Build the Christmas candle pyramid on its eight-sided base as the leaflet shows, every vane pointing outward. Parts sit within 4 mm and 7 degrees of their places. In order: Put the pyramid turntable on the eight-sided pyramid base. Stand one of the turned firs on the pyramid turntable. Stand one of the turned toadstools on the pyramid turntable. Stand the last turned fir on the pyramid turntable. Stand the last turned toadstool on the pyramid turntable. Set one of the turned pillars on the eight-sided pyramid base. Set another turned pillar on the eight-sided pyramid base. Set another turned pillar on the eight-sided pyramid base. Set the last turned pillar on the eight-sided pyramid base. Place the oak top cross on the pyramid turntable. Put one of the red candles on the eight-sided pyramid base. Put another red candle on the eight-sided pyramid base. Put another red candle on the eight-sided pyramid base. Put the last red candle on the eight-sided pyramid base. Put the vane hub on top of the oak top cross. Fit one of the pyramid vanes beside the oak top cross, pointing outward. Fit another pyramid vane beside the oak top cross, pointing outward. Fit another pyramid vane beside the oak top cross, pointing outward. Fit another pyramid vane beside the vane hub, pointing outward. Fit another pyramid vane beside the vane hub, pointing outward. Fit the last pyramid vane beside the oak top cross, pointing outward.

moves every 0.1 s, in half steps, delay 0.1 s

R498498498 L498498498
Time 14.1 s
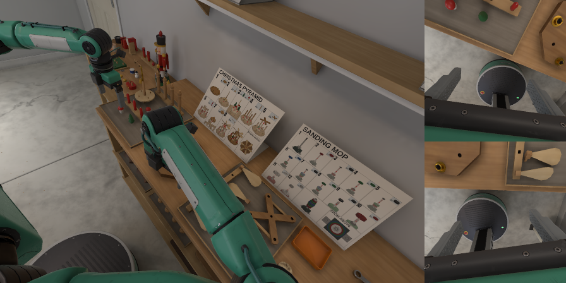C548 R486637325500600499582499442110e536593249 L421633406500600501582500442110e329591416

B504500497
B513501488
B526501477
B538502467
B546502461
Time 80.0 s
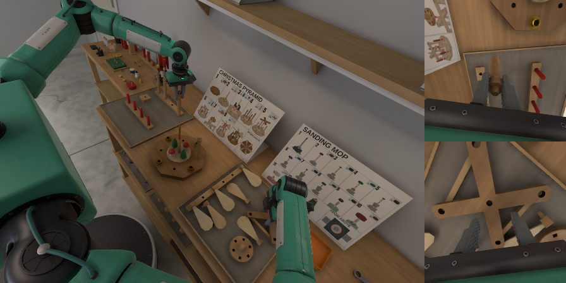C548 R581683317500600500495500400052e548610232 L484646436500600501411500454019e393575446

L530504398e555490477
L523522403
L517534415500502498500
L507540446
L501534478
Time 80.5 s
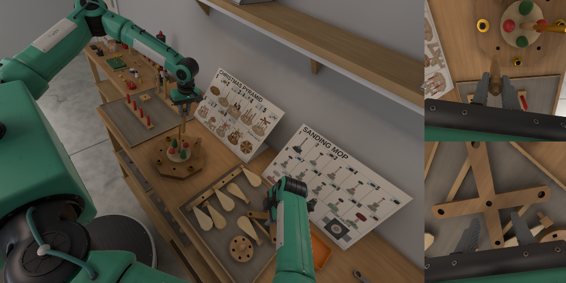C548 R581683317500600500495500400052e548610232 L492650409500600501411500454019e407573440

L496522494
hold
hold
hold
L498504504
L498510506500500498500e502504500
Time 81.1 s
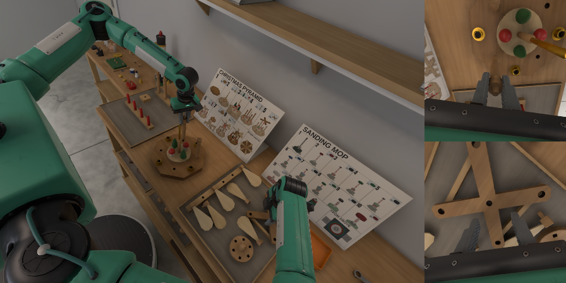C548 R581683317500600500495500400052e548610232 L493655406500600501411501455019e409576440

L496516504e506504498
L496516500
L496516500
L498516500
L498510500
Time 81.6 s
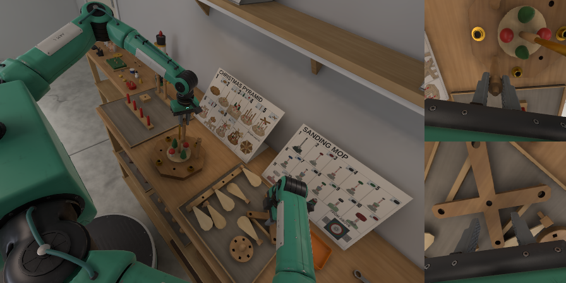C548 R581683317500600500495500400052e548610232 L493658407501600501411501455019e409577441

hold
hold
L496498500500500500516
hold
hold
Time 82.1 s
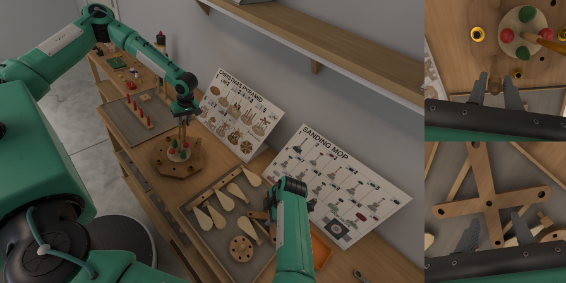C548 R581683317500600500495500400052e548610232 L493660407501600501411501455035e410578441

hold
L498496500
L498482500
L498464500
L496444500
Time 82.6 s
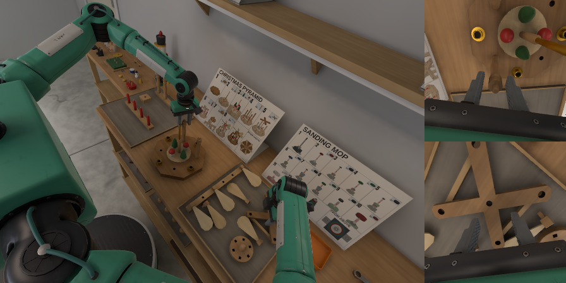C548 R581683317500600500495500400052e548610232 L493658407501600501411501455035e409577441

L494432506500500500512e488470495
L487428525e474470501
L475434551e457478510
L464448574e445492517
L457464590e441502521
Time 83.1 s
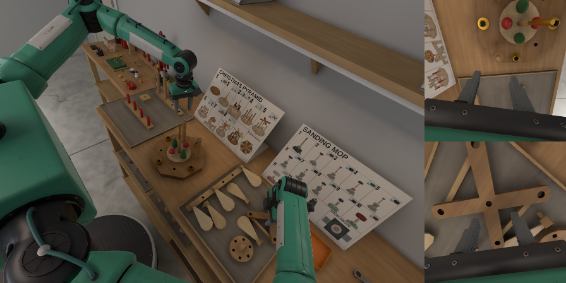C548 R581683317500600500495500400052e548610232 L490641415501600501411501455047e402570441

L454484598e443510521
L454498600e447514519
L454504598e451520517
L454504598e455520516
L454506598e459520514
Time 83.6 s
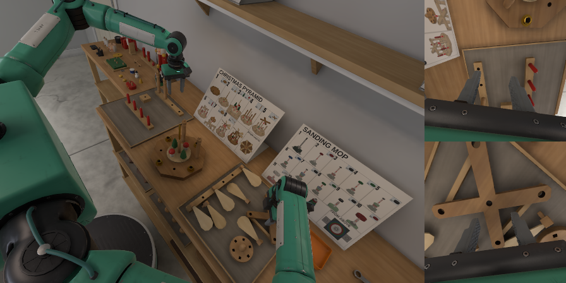C548 R581683317500600500495500400052e548610232 L478638441501600501411501455047e386572447

L454506600e465520512
L454506600e469522510
L454504598500500500500e476516507
L454504598
L456504598
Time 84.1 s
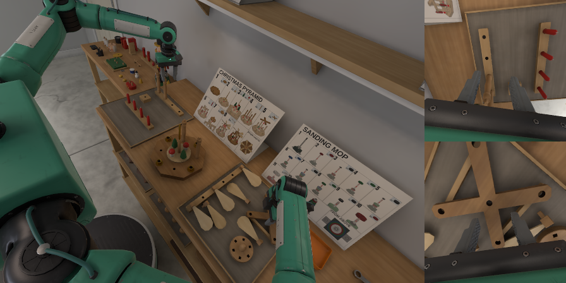C548 R581683318500600500495500400052e548610232 L466640468501600500411500455047e375577449

L459516590
L464528576e502520506
L477534547500500502500
L491532518
L498520502
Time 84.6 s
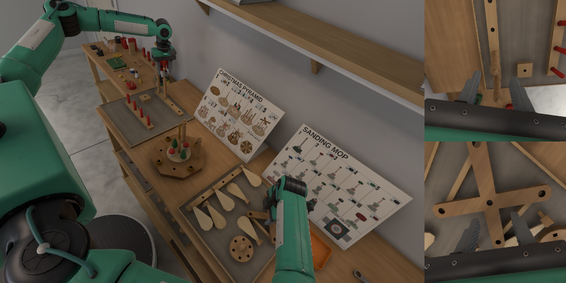C548 R581683318500600500495500400052e548610232 L458647487500600499411499455047e372582451

L498506498
hold
hold
L498512498
L498526498502498498500
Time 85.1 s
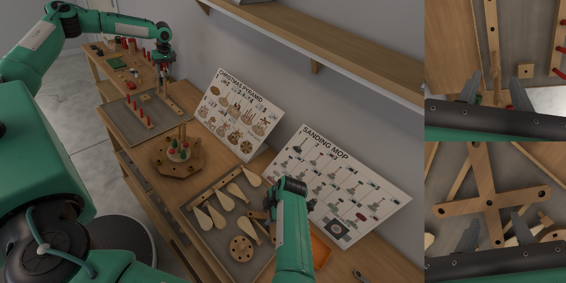C548 R581683318500600500495500400052e548610232 L458649487500600500411500455047e372584451

L498540498
L496544498
L498540498e512516503
L498530500e512508501
L498514500
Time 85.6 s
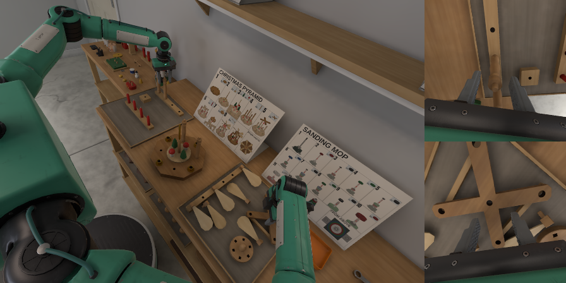C548 R581683318500600500495500400052e548610232 L458660487500600501411500454047e372588452

L498504498
hold
L498498498500500500460
L498498498500500500460
L498498500500500500460
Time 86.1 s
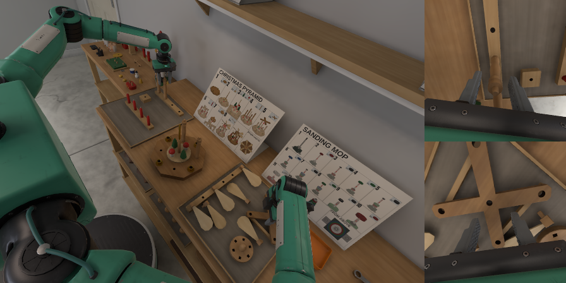C548 R581683318500600500495500400052e548610232 L458661487500600501411500454033e372588452

L498498500500500500477
L498496498
L498484498
L498468498
L498454494
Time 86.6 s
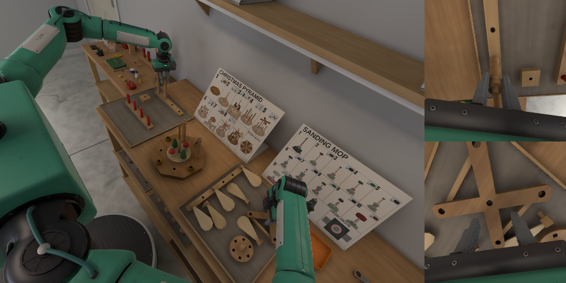C548 R581683318500600500495500400052e548610232 L458659487500600500411500454019e372588452

L497446486
L498446462
L497450438e486474495
L497464414e484476495
L498476398e484480495
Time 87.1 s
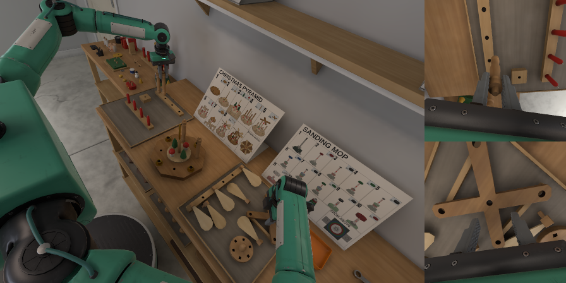C548 R581683318500600500495500400052e548610232 L458646477500600501411501454019e368582451

L498482390e488484495
L498482390e492484496
L498482390e500484496
L498482390e506480494
L498484390
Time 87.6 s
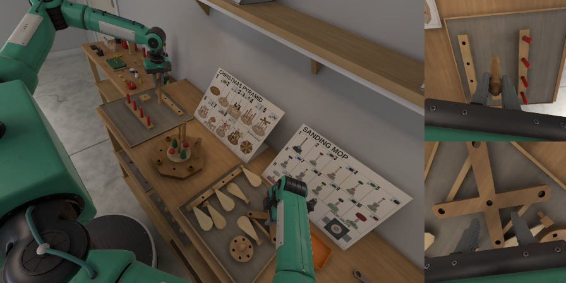C548 R581683318500600500495500400052e548610232 L457642448500600501411501454019e364577450

L500484390
L506486392
L512488393e544476492
L520490393e557472489
L526492393e569472486
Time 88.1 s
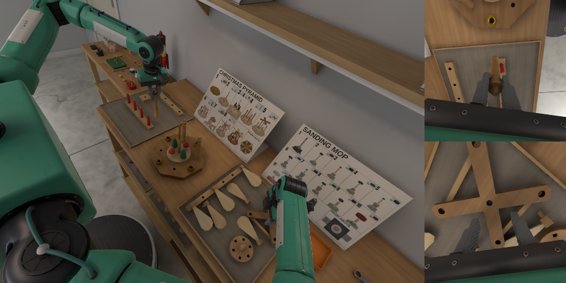C548 R581683318500600500495500400052e548610232 L459638419500600501411501454019e370571448

L532496396e579476482
L538498400e585476477
L546500402e594482473
L549502405e598486467
L553506407e598488461
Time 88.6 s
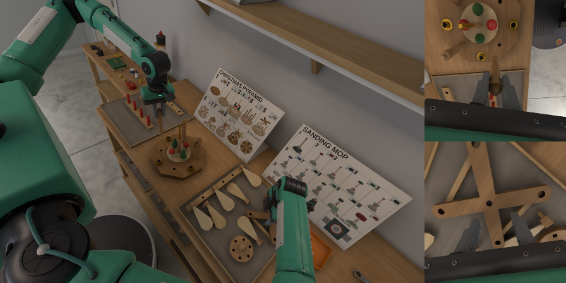C548 R581683317500600500495500400052e548610232 L470638392500600501411501454019e391564442

L555506411e597492455
L553514413e595500453
L549528421e589510457
L535548440e574522466
L522562461e555530477
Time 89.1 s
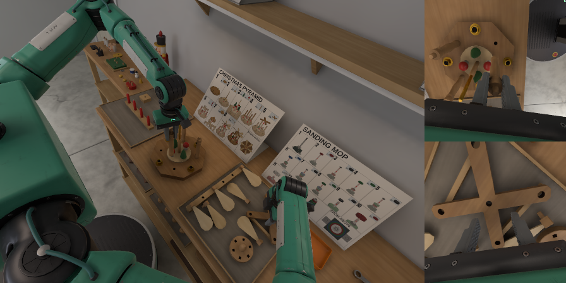C548 R581683317500600500495500400052e548610232 L485643368500600501411500454019e417562430

L509556482
L500540494
L496520498
L496506500
hold
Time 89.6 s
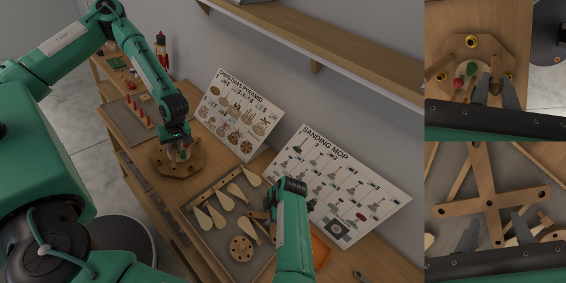C548 R581683317500600500495500400052e548610232 L487655365500600500411501454019e425568427

hold
L498504500
L500512500
L498516500
L498516500
L496518500
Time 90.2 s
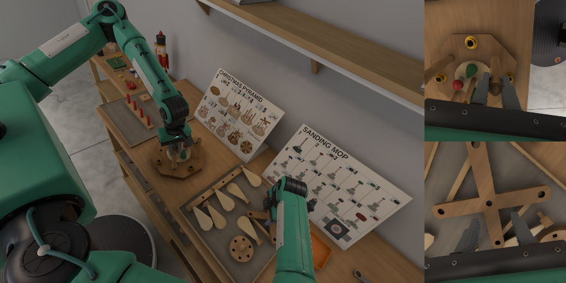C548 R581683317500600500495500400052e548610232 L488657365500600500411500454019e426569427

L496516500
L496508500
L498502500
hold
hold
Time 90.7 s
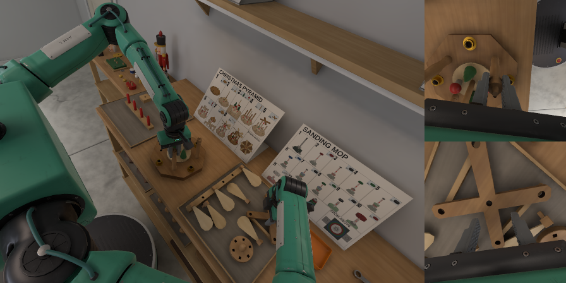C548 R581683317500600500495500400052e548610232 L488660365500600500411500454019e427571427

L498500500500500498516
hold
hold
hold
L496488502
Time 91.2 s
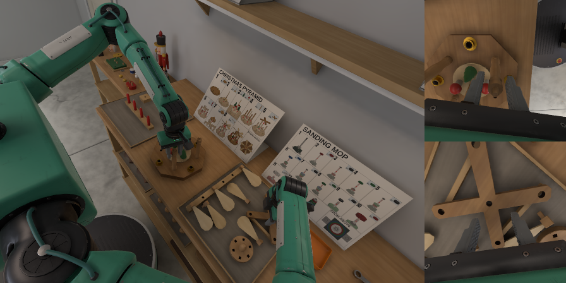C548 R581683317500600500495500400052e548610232 L488661364501600500411501454035e427571427

L496472502
L498452500e490474495
L498434498e486464493
L489426511500500500512
L474432535500498500500
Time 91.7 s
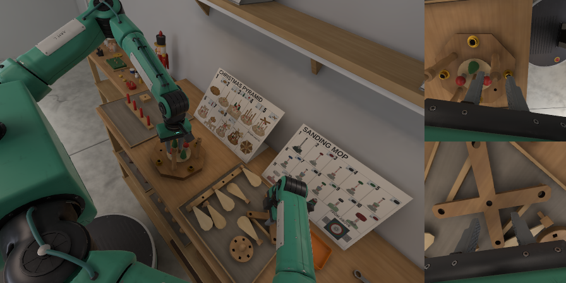C548 R581683317500600500495500400052e548610232 L488649365501600501411501454037e425566427

L459450560500494500500
L445470579500492502500e419492544
L439484591500492502500e409500547
L439488595500490500500e401508547
L442490597500490500500e404514541
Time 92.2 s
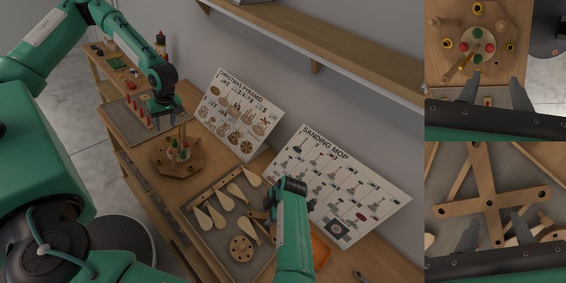C548 R581683317500600500495500400052e548610232 L475640384500600500414501449047e405562436

L446488599500492500500e408518533
L452490601500494500500e412520527
L458490604500494502500e423522522
L466490604500494502500e431522518
L470492608502494500500e439522513
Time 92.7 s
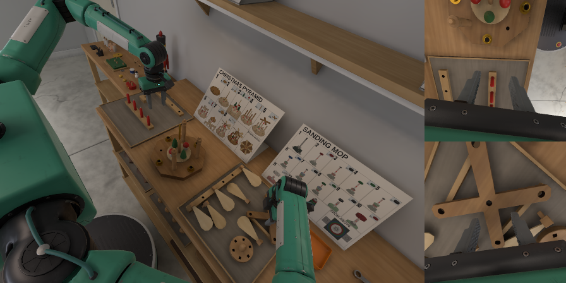C548 R581683317500600500495500400052e548610232 L464637409500600500418500443047e379566445

L474492609502494500500e447524511
L476492609e458520508
L478492609500496500500e466518506
L480492609500494500500e472516504
L478492609e480514503
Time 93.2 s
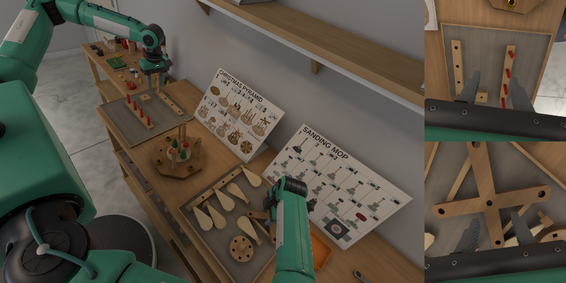C548 R581683317500600500495500400052e548610232 L457635441500600499421500439047e364572448

L478492609502496500500e486514503
L478492609502496500500e494512504
L480492609502496500500e502512504
L480492609502496500500e510512505
L480492609502494500500e516508503
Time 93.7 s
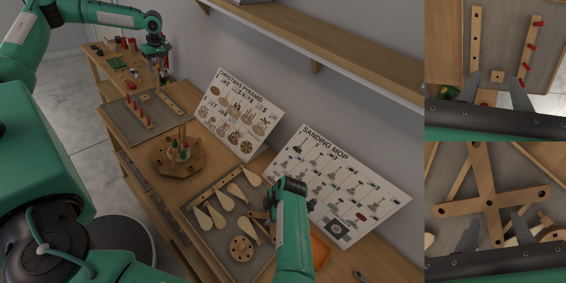C548 R581683318500600500495500400052e548610232 L451633471500600499423499436047e360576449

L480500605e524508503
L480514599502496500500e530514506
L483536583e530522508
L489558559502498498500e526530509
L494564534e520532509
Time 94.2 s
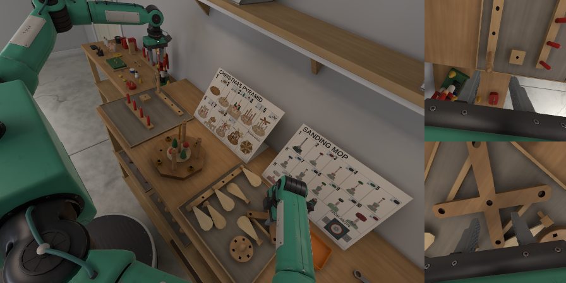C548 R581683318500600500495500400052e548610232 L446638497500600499425499433047e364579450

L497554512e514524507
L498532500
hold
L500500498
L500498498
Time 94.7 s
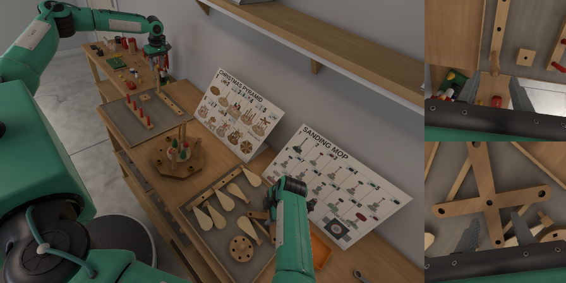C548 R581683318500600500495500400052e548610232 L446648500500600500426500433047e366584451

hold
hold
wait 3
L500512498
L500528498500498502500
L498540498
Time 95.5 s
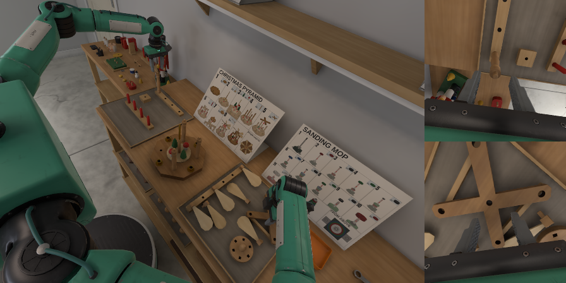C548 R581683317500600500495500400052e548610232 L446650500500600500426500433047e366585452

L498544498
L496540500
L498530498
L498516498
hold
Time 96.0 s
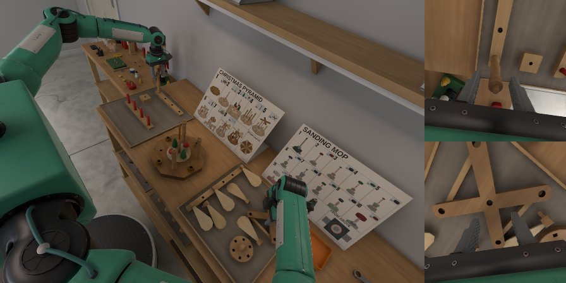C548 R581683318500600500495500400052e548610232 L446661500499600500426499433047e367589452

hold
L498498498500500500460
L498498498500500500460
L498498498500500500462
hold
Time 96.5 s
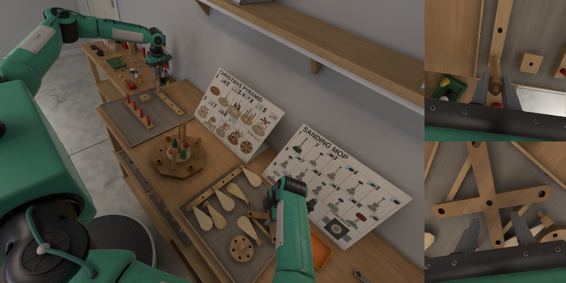C548 R581683318500600500495500400052e548610232 L446661500499600500426499433020e367590452

L498496498
L498484500e508492498
L498470498e506482496
L501454490
L503446478
L509454450
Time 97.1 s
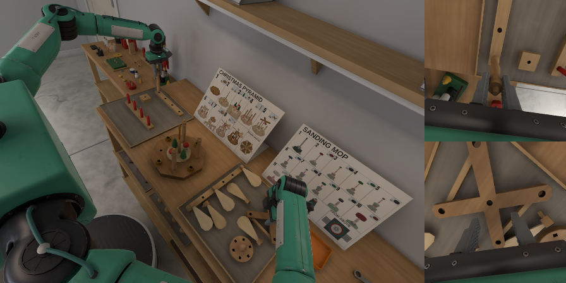C548 R581683318500600500495500400052e548610232 L446656499499600500426499433020e366586452

L514466423
L517476405e484484495
L518484397e490484495
L518486393e496484496
L520486393e502484496
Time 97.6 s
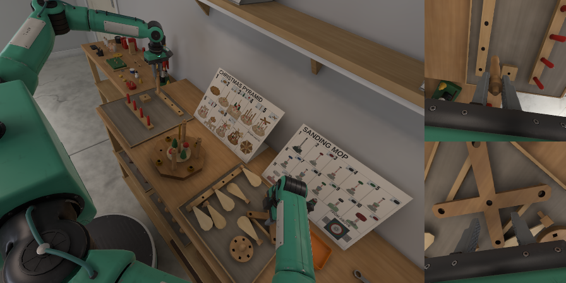C548 R581683317500600500495500400052e548610232 L450647479499600501426500433020e362582451

L520486393e510484497
L520488393e514484497
L520488393e520484497
L518488393e528480496
L518490393e532480496
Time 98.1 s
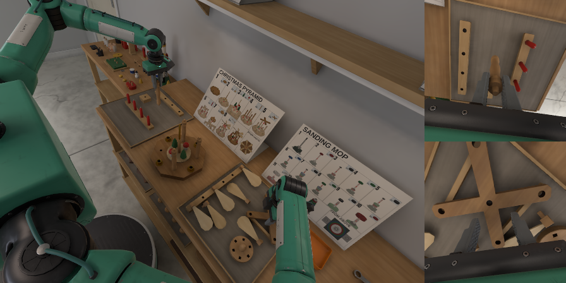C548 R581683318500600500495500400052e548610232 L456644451500600501426500433020e363577450

L520492393e540480494
L520498395e544484494
L520500395e550484493
L522504395500500498500e559484491
L522508395e563484490
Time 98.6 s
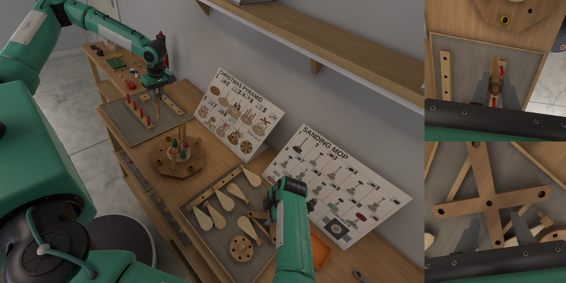C548 R581683317500600500495500400052e548610232 L462643422499600500426500432020e373571448

L520512395e571488486
L520516397e575490482
L519526407e575496482
L514534421e569504484
L509536450e549510491
